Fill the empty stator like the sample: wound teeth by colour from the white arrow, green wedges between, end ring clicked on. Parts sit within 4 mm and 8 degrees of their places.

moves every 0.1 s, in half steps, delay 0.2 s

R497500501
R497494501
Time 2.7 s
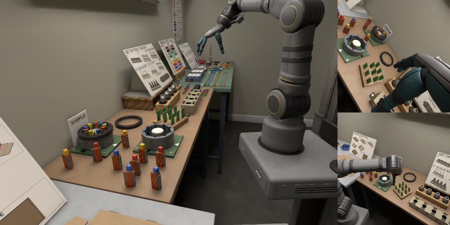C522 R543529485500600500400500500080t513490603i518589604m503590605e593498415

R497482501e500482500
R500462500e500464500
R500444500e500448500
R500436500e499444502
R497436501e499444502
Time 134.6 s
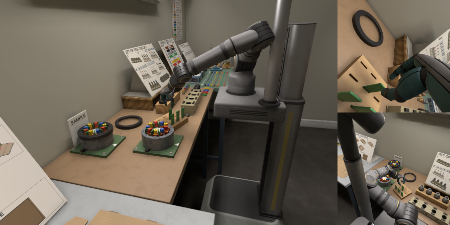C522 R494588485513595527426491567013t513521604i513558606m505536562e581514457

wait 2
Re490480513
Re482462527
Re473450538
Ri500498500e471450541
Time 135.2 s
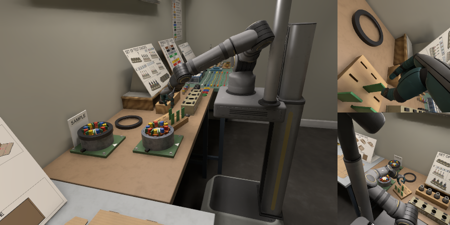C522 R494588485513595527427491567013t513521604i513558606m505536562e580511458

R498508503500498500500t500505500i500494500e473464530
R497520505e478488513
R497530505502498501500t500505500i500493500e485508498
R498532503t499504500i500493500
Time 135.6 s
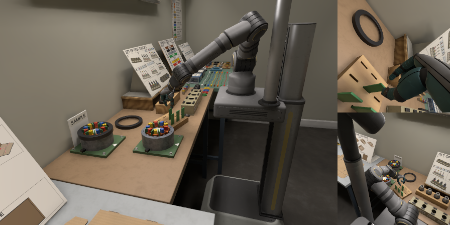C522 R494589485513595527426491567009t513523605i513554606m505536562e577505463

R500524504t500504500i501493500
R501514503t500504500i501493499
Rt500505500i501494499
Rt500505500
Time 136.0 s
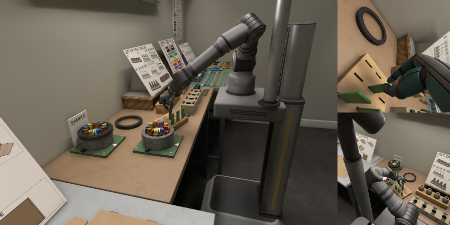C522 R494594486513595528426490567000t513529605i514546606m505536562e574507462

Rt500501500i500499500
Rt501504498i501494498
Rt501507497i501490496m501500497
hold
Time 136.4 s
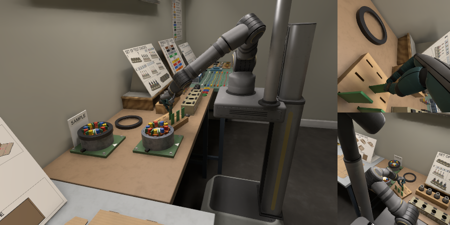C522 R494594486513595528426490567000t513531605i514544606m505536562e574507462

R499496502t501509497
R499492502m500500497
R499476502
R499454502m500500497
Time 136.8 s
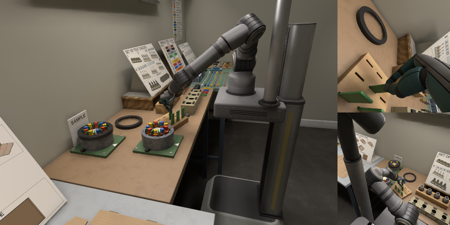C522 R494594486513595528426490567000t513531604i514542605m506536559e574507462

R501428503
R501404503m500500497
R500392496501492498500
R500386484501478498500
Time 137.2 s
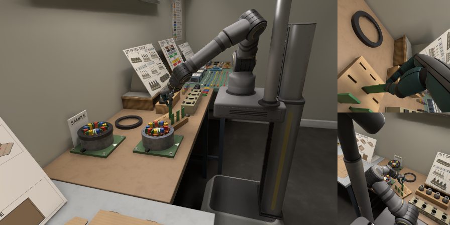C522 R494584485512595527426491567000t513531604i514542605m506536555e577502466

R499408467501460498500e534442560
R500440449500440500500m500501499e532446563
R500474437500428500500
R501492431500420500500
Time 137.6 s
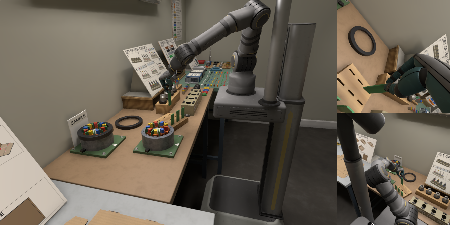C522 R494569482509595529417491555000t513531604i514542605m506536554e582494473

R499498430500418500500
R499500430500418500500
R500500426498418499500
R500500417498418499500
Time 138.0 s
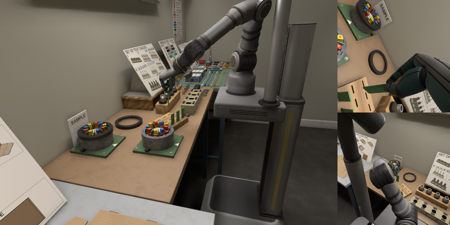C522 R493567470495595531401491513000t513531604i514542605m506537553e586488482

R499500404498418499500
R498500390500418500500
R496498377500422500500
R496498372498426499500
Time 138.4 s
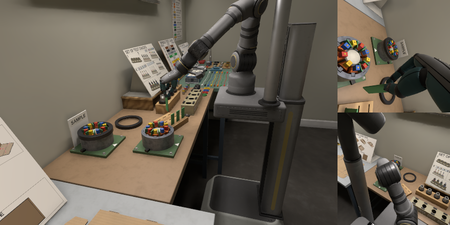C522 R493567453481595524408492461000t513531604i514542605m506537553e584485489

R495510390498442499500
R496526424497458501500
R498532457498476499500
R500524481
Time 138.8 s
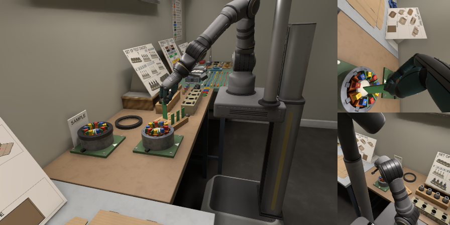C522 R492568435474595517427492432000t513531604i514542605m506537553e578485488

hold
hold
hold
R499516502497500501500
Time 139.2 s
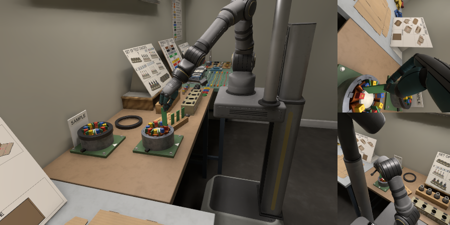C522 R492571431473595514432492427000t513531604i514542605m506537553e574487486

R497534501499502502500
R497544501499502502500
R499544502
R501544503
R501548503
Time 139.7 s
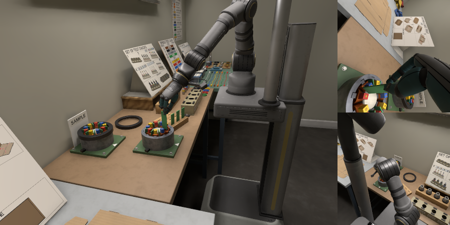C522 R492576431473595514432491428000t513531604i514542605m506537553e574489483

R500556500
R500560500
R502554501
R502542501
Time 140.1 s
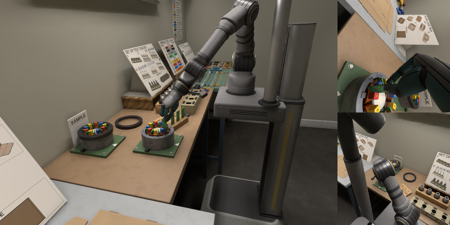C522 R492584430472595514431491428000t513531604i514542605m506537553e573492477

R501524503
hold
hold
hold
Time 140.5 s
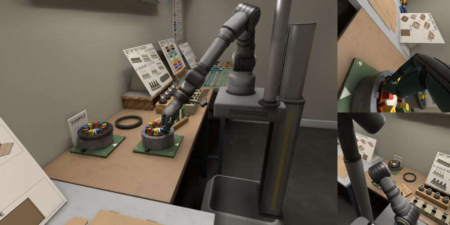C522 R492592430472595514431491428000t513531604i514542605m506537553e573497472

R502500501t501507498i501494498
R504500498t500502499i500498499
R506498497t500499500i500501500
R506498497t500498500
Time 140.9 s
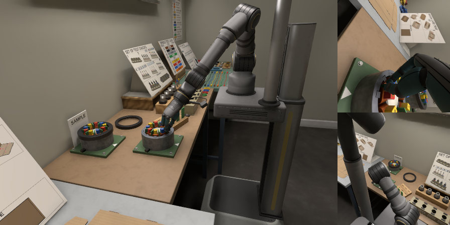C522 R492592430472595514431491428000t513531604i514543605m506537553e573497472

R508494495t501498500i500502500
R506486497t501498500i500502500
R504466498t500494500i499508500m500500502
R502444501t500491500i499512500m500498503
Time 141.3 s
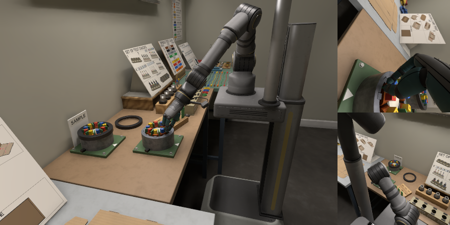C522 R493592429472595514431491428000t513529604i514544605m506537553e574497471

R501416503t500494500m500499506
R501398503i499507500m500500503
R499384502m500500502
R497382501500498500500m500500502
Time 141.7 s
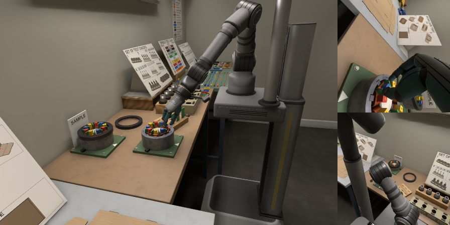C522 R494585429472595514431491428010t513522604i513554605m506536556e575493476

R485382498500492500500
R469388493500482500500
R442416484500464500500m500500502
R418450477500450500500
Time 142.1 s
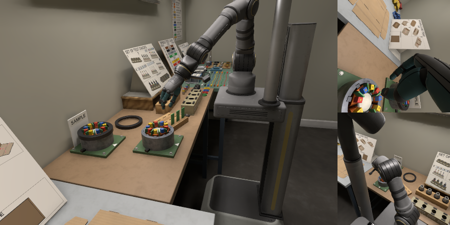C522 R493565429472595514432491427012t513521604i513557605m506536559e576486488

R415480487501436498500
R427492510498428499500m500501501
R463496550497422498500
R506494592496420500500m499501501
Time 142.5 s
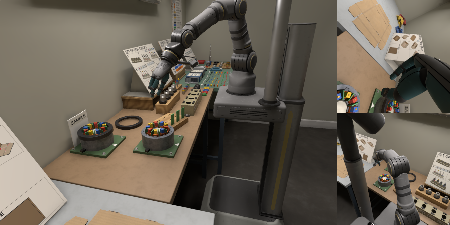C522 R483555425470595508452492413012t513521604i513557605m506536561e564487494

R544496621497420501500e500486598
R567498639497420501500m500500501e525478584
R577500645498420499500
R579502649498418499500
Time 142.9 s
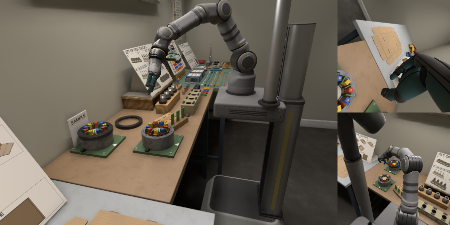C522 R482554439470595492500492400013t513521604i513557605m505537562e556488512

R582504653501418498500
R582504653501420498500
R576516642502426497500
R565538622502436497500
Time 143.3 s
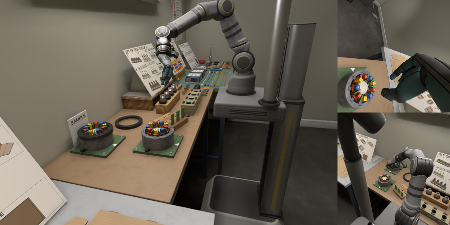C522 R493554460475595480539491408013t513521604i513557605m506537562e561485518

R547562590502454497500
R529582554502472497500
R514590527
R506592510
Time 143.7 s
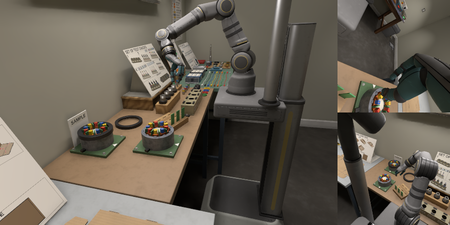C522 R505558480484595472570491430013t513521604i513557605m506537562e562485523

R502590504
R502590501
R502584501
R501576503
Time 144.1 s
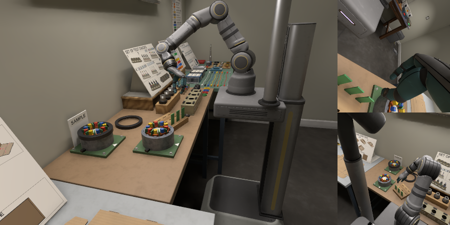C522 R506573483487595472574491434013t513521604i513557605m506537562e556489527

R501558503
R501534503
hold
hold
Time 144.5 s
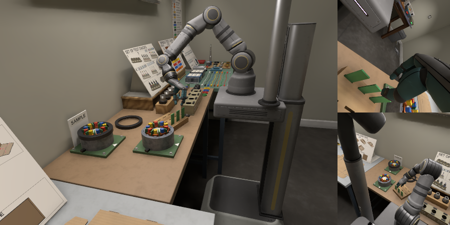C522 R506587483487595472574491434013t513521604i513557605m506537562e549495529

hold
hold
R499512502t500504500i500496500
R498524503
R498532503t500504500i501495500
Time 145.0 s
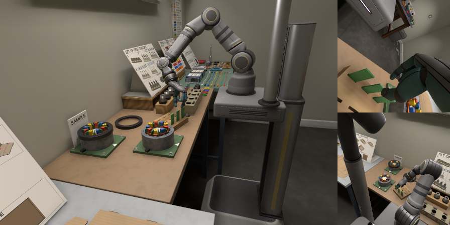C522 R506588483487595472574491433013t513521604i513557605m506537562e548495529

R498530503t500504500i501495500
R502520501
Rt500504500i500496500
Rt500504500i500495500
